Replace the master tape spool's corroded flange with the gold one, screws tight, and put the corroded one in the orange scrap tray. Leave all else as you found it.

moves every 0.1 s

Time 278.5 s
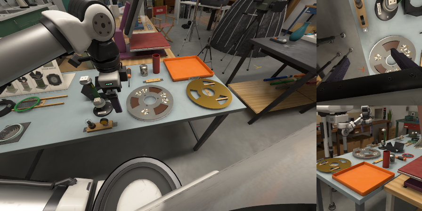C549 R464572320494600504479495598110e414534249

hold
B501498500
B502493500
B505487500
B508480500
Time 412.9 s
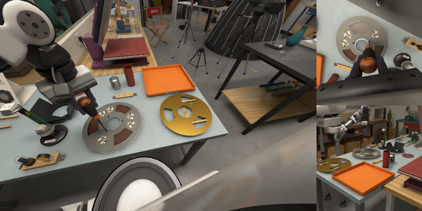C549 R442571307500600500441500419031e415539225

R500501499500442500500e499502499
R500501499500442500500e498503500
R500501499500442499500e499502499
R500501499501442499500e500501498
R501501499501441499500e500501498
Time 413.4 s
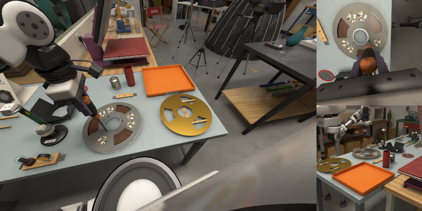C549 R442571306500600500539500408031e415539225

R501501500501441500500e500501499
R501501500501442499500e500501499
R501501500501442499500e499503499
R501501500501442500500e498504500
R502501501501442500500e499502500
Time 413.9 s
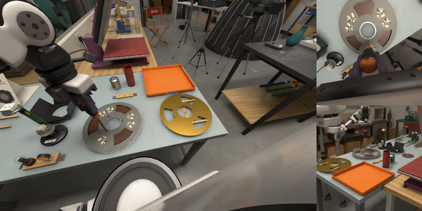C549 R443571306500600499599500486031e415539225

R501501501501442500500e500500499
R501501501501442500500e499501500
R501501501501442500500e499501499
R501501501501442500500e499502501
R501501502501442500500e499502500
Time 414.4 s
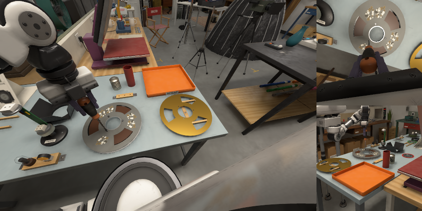C549 R443571306500600499563501577031e415539225

R500500502501442500500e498503502
R500500502501441500500e500500500
R500500502501441500500e499501500
R500500501501446500500e501499500
R500500501500465500500
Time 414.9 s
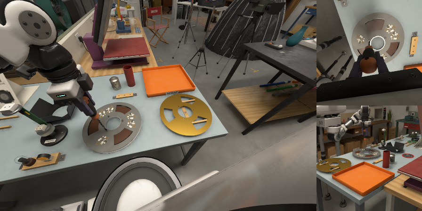C549 R444571306500600500468501595031e415539225

hold
R500500500500497500500
hold
hold
R500495500e496505505
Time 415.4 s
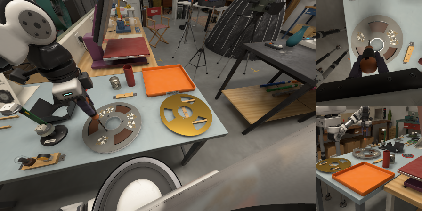C549 R443571306500600500456501590031e416538225

R501490502500502500500e494506509
R503489509500510500500e493505518
R507491518500519500500e493502528
R513494534500528500500e492501545
R518498547500532501500e493500559
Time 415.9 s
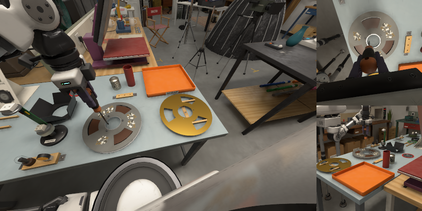C549 R445567311501600500472501596031e412540237

R520501554500532501500e497501565
R521502555501531500500e501503564
R521502555501530500500e506504562
R521503555501530500500
R520504555501529500500
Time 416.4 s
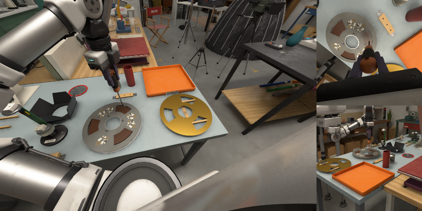C549 R457567341500600499533501594031e414541270

R520505555501530500500
R520506554501530500500
R519508554501532500500
R518514551501535500500e523508544
R515520545501535501500
